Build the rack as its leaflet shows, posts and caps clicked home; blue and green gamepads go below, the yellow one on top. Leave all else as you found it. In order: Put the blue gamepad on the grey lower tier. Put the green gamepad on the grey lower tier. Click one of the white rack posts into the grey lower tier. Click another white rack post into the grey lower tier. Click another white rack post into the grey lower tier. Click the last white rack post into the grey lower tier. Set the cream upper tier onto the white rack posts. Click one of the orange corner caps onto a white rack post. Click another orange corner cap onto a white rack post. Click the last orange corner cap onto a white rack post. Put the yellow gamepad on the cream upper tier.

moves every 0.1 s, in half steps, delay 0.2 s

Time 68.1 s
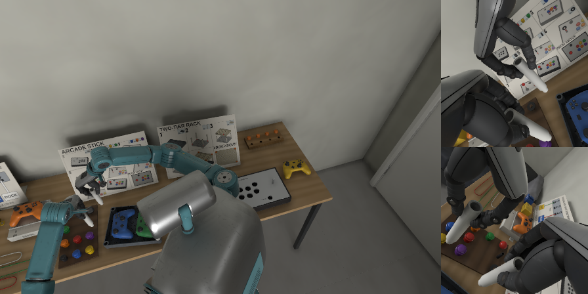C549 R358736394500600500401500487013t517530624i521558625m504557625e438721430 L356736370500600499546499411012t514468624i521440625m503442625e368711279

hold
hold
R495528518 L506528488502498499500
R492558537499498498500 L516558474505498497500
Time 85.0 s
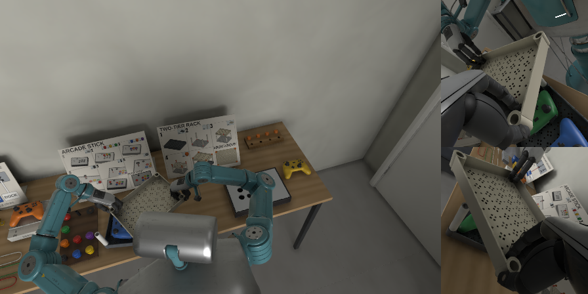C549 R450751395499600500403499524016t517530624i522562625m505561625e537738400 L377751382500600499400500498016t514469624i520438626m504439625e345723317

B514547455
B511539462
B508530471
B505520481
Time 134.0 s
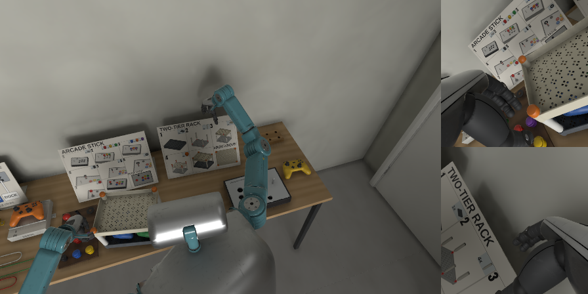C549 R488725496500600500442500581089t515495625i521599626m504599625e534716432 L365743355500600501538500407034t515478624i521429625m504429625e358718262

B487494474
B495498488
B495496487
B488489473
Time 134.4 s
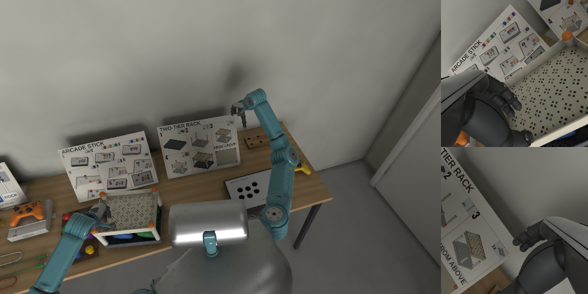C549 R518725491499600500451500587089t515495625i521599626m504599625e561716420 L381743364500600501527501404034t515478624i521429625m504429625e363718275

B481482455
B475478443
B473477439
B474478441
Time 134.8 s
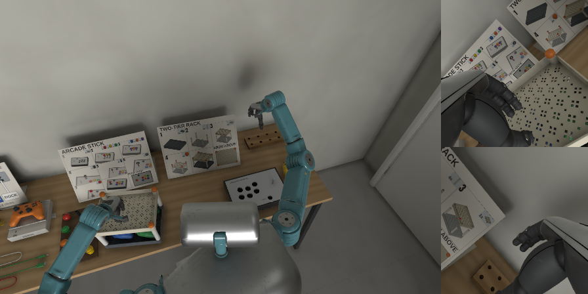C549 R545725486500600500460500592089t515495625i521599626m504599625e577716413 L395743374501600501517500401034t515478624i521429625m504429625e368718284

B477481449
B483486462
B491492479
hold
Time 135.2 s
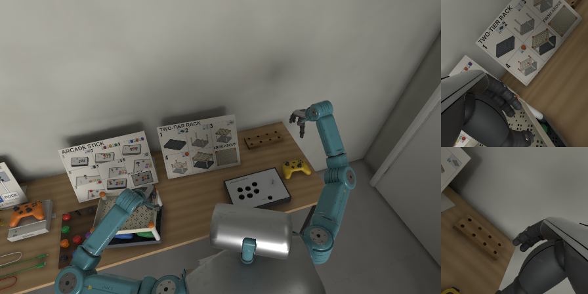C549 R590725471499600500476500597089t515495625i521599626m504599625e610716393 L424743386500600500500500400034t515478624i521429625m504429625e382718303

hold
hold
hold
hold
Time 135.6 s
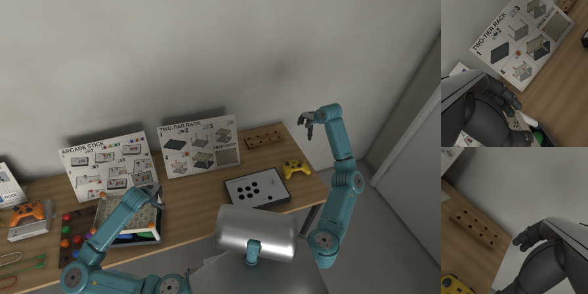C549 R595725469500600500478500598089t515495625i521599626m504599625e617716388 L427743387501600500498500400034t515478624i521429625m504429625e386718307

hold
hold
R500528500
R501558502
R503586500
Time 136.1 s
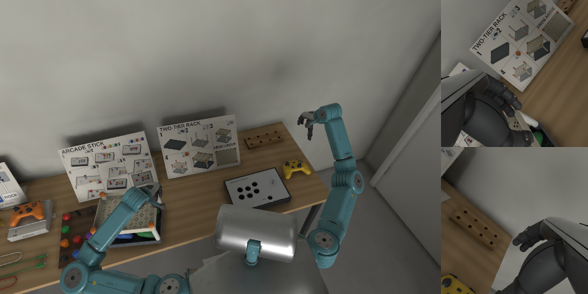C549 R595725469500600500478500598089t515495625i521599626m504599625e617716388 L427743387501600500498500400034t515478624i521429625m504429625e385718307

R503602500
R503610500
R501612502
R501612502
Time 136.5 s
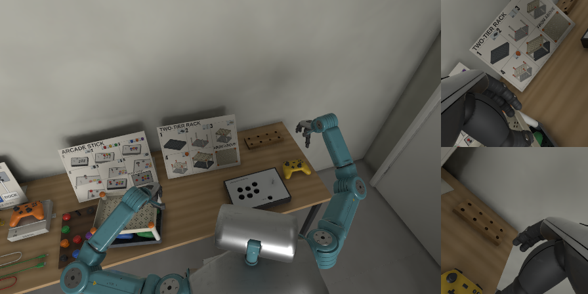C549 R596742469500600500479500598089t515495625i521599626m504599625e621725384 L427743387501600500498500400034t515478624i521429625m504429625e385719307

R501612502
R503608500
R503598500e504528485
R500578500
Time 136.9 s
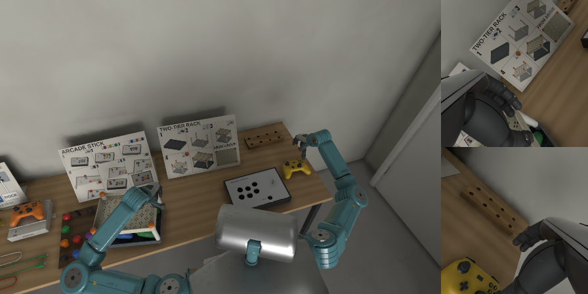C549 R596766469500600500478500598089t515495625i521599626m504599625e623735380 L427743387501600500498501400034t515478624i521429625m504429625e385718307

R500556500
R500532500
hold
hold
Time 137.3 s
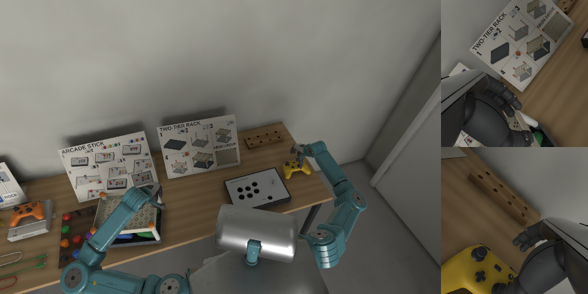C549 R596783469500600500478500598089t515495625i521599626m504599625e623740377 L427743387501600500498500400034t515478624i521429625m504429625e385719307

hold
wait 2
R498498501
hold
hold
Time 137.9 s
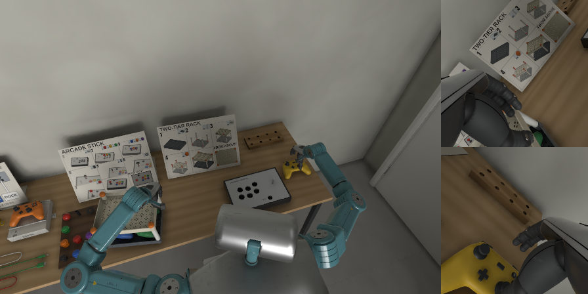C549 R596784469500600500478500598089t515495625i521599626m504599625e623740377 L427743387501600500498500400034t515478624i521429625m504429625e385719307

hold
R498524501502496499500t500504500i500495500m501494500
R498550504502494499500t500510500i500490500m501488500
R500558503t500510499i500489499m500488500
R500550500t500509499i500490499m500488500
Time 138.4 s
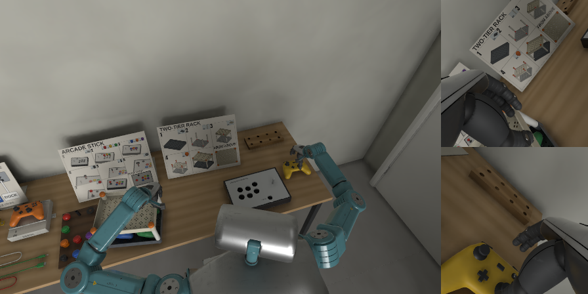C549 R596787470500600500477500597083t515497625i521595626m504596625e622742377 L427743387501600501498501400034t515478624i521429625m504429625e385719307

R500530500i500495500m500495500
Rt500501500i500498500m500500501
Rt501511500i500493500m500498499
Rt501521499i499487499m500494499
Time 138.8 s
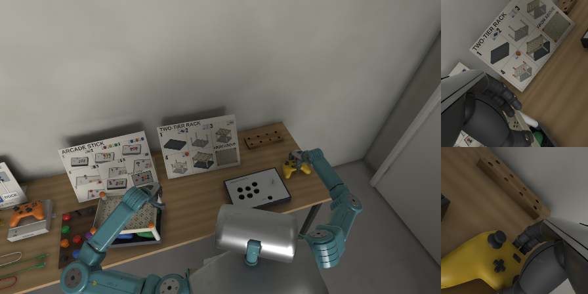C549 R596795470500600500476500597065t515505624i521586625m504585625e621745377 L427743387501600500498501400034t515478624i521429625m504429625e385719307

Rt502528497i499483498m500491498
Ri499483499m500492499
Rt502528496i500480498m500489498
Rm500489499
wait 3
R500494500t501527497i499481498
R500470500
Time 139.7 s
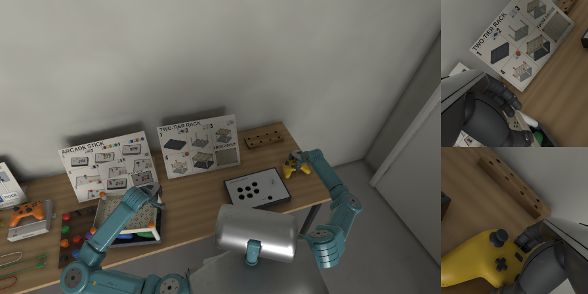C549 R596796470500600500476500597061t515508624i521584625m504584625e621745377 L427743387501600500498500400034t515478624i521429625m504429625e385719307

R500440500t501526497i499482498m500490498
R500408500
R500386500
R500374500
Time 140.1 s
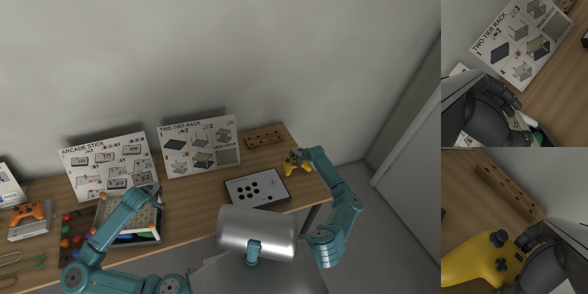C549 R596788470500600500476500597061t515508624i521584625m504584625e622743377 L427743387501600500498500400034t515478624i521429625m504429625e385719307

R499372498
R495372496
R483378493498498501500
R451404479500486500500e490464517
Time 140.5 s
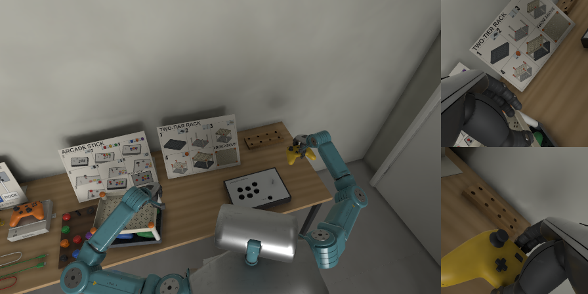C549 R596761470500600501476499597061t515508624i521584625m504584625e623734380 L427743387501600500498500400034t515478624i521429625m504429625e385719307

R417436463500476500500
R398470452500470500500
R387490447500468500500
R384500447498468501500t500527497i500482498m501491499
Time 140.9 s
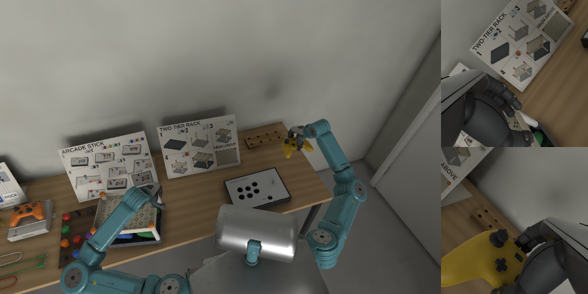C549 R583743464500600501465499594061t515508624i521584625m504584625e621727384 L427743387501600500498500400034t515478624i521429625m504429625e386718307

R384500447498468501500
R384500447498466501500
R386500446500466500500t501528496m500490498
R386500446500468500500
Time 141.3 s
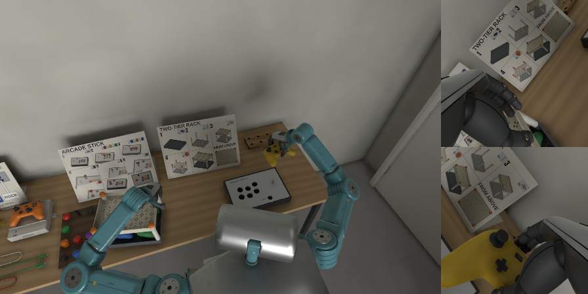C549 R556743451500600501441500581061t514508624i521584625m504584625e614731388 L427743387501600500498500400034t515478624i521429625m504429625e386718307

R384498447498468501500e447502525
R384498447498468501500
R386500446500468500500
R386500446500468500500
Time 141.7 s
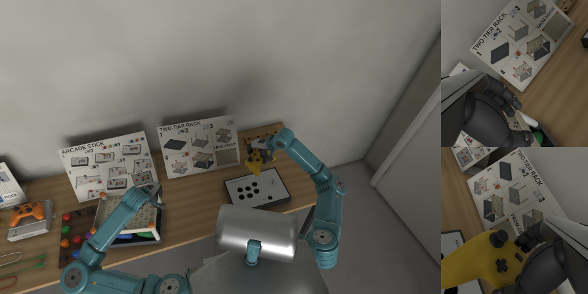C549 R534743441500600500425500567061t514508624i521584625m504584625e606732392 L427743387501600500498500400034t515478624i521429625m504429625e386718307

R384498447500468500500
R385498449498468501500t502527497
R391498450498470501500
R412500459500476500500
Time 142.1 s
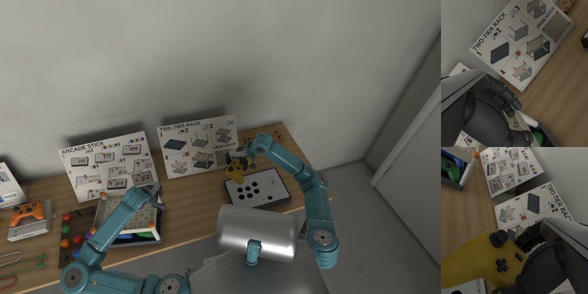C549 R509743430501600501412500547061t514508624i521584625m504584625e590732397 L427743387501600500498500400034t515478624i521429625m504429625e386718307

R438498471501482502500
R468500483501490502500
Rt503528496i499481498
R500498500
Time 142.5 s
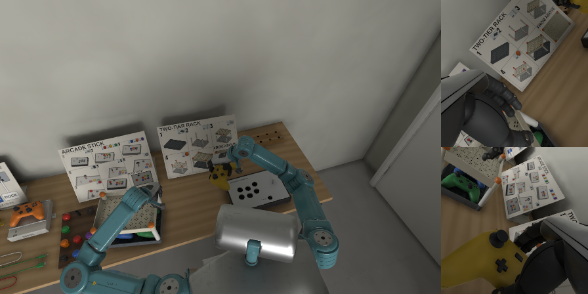C549 R493743422500600500405500532061t514508624i521584625m504584625e576731398 L427743387501600500498500400034t515478624i521429625m504429625e386718307

hold
B500501501
B502506509
B504515523
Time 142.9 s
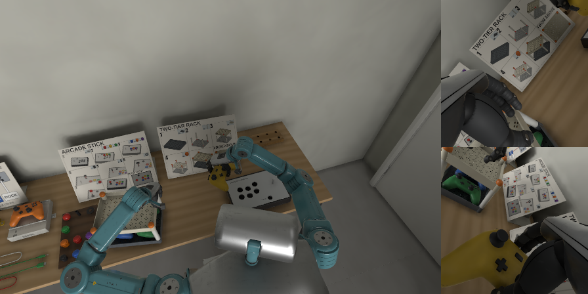C549 R492743422500600501405500532061t515508624i521584625m504584625e575732398 L427743387501600500498500400034t515478624i521429625m504429625e385718306

B505526539
B507536552
R495498496 B508542561
B508545567
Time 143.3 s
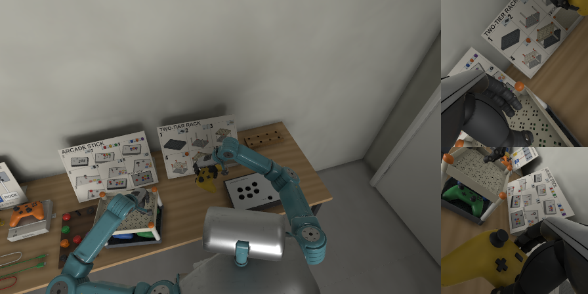C549 R467743417500600501402500521061t515508624i521584625m504584625e551732402 L406743375500600500509500400034t515478624i521429625m504429625e373718290

B508546568
Rt502527497i500482498 B508544564
B507539557
B506531546
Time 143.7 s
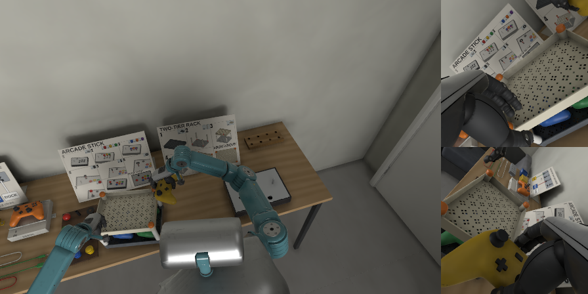C549 R426743402500600501400500503061t515508624i521584625m504584625e518732404 L374743350500600501527501404034t515478624i521429625m504429625e359718265

B504521533
B502510517
hold
Rt501528496i499481498m500490499
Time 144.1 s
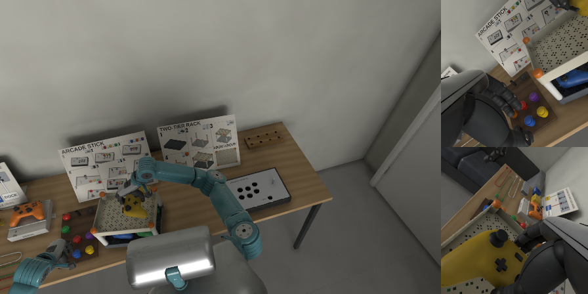C549 R399743387500600501400500490061t515508624i522584625m504584625e486731400 L354743329501600501539501408034t515478624i521429625m504429625e350718239

hold
hold
hold
hold
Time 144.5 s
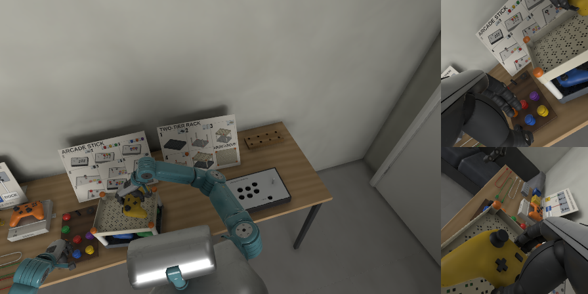C549 R400743387500600501400500490061t515508624i521584625m504584626e485732400 L355743329500600501539500408034t515478624i521429625m504429625e350718238

R496500501
R469504497502502499500
R442512494500502497500
R431522492502502496500
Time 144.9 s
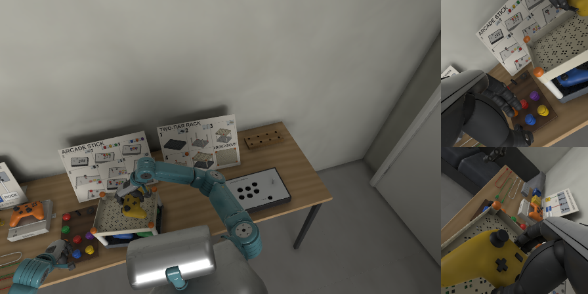C549 R398744387500600501400500491061t515508624i521584625m504584626e483731399 L355743329500600501539500408034t515478624i521429625m504429625e350718238

R439530494
R463540497502502499500
R484548499t502527497i500482498
R497552500
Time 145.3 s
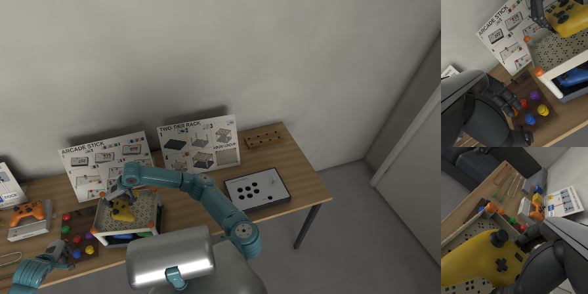C549 R386750386502600502400503492061t515508624i521584625m504584626e473731393 L355743329500600501539500408034t515478624i521429625m504429625e350718238

R500544500
R502526499
hold
R500500500
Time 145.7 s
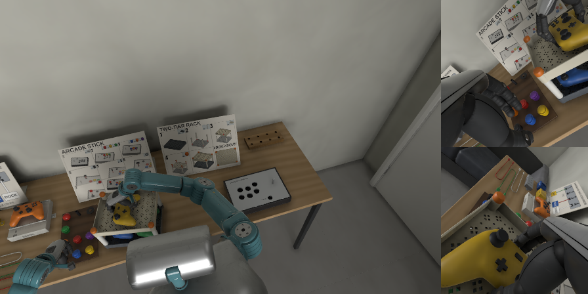C549 R385759386502600502400502492061t515508624i522584625m504584626e475736393 L355743329500600501539500408034t515478624i521429625m504429625e350718238

Rt502528496i499481497
R500500500t501521498i499486499m500492499
R500502500t500507500i500495500m500497500
Rt500499500i500501500m500501500
Rt500499500i500501500m500501500
Rt500499500i500502500m500502500
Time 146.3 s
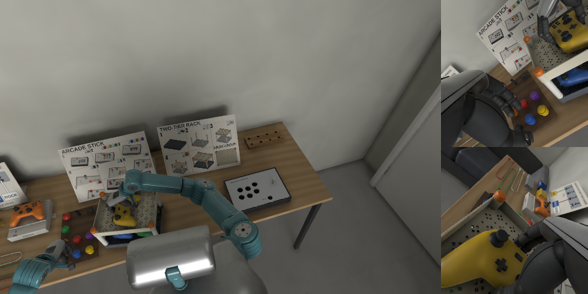C549 R385760386502600502400502492062t515507624i521584625m504584626e475736392 L355743329500600501539500408034t515478624i521429625m504429625e350718238

Rt500499500i500502500m500503500
R500498500t500496500i500506500m500506500
R500478500t500496500i500505500
R500456500t500498500
